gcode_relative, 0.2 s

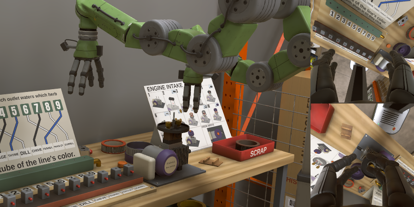R 406 -300 232, 0 -1 -100, -29 96 -1, 22, tips 18 -21 146, 18 18 146, -18 18 146, -18 -18 146. L 628 51 330, 0 0 -100, 14 -99 0, 126, tips 18 74 147, 18 -74 147, -18 -74 147, -18 74 147. Base. Camera -265 1408 635, 42 -88 -21, -90 -44 5

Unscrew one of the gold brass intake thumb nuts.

T1 G91 G1 X8.1 Y23.0 Z2.4 A0.0 B0.0 C1.7 S25.1
T1 M100 (index) 0.0 4.2 0.3
T1 M100 (middle) 0.0 4.1 0.3
T1 M100 (ring) 0.0 -3.0 0.5
T2 G91 G1 X0.1 Y0.4 Z-0.1
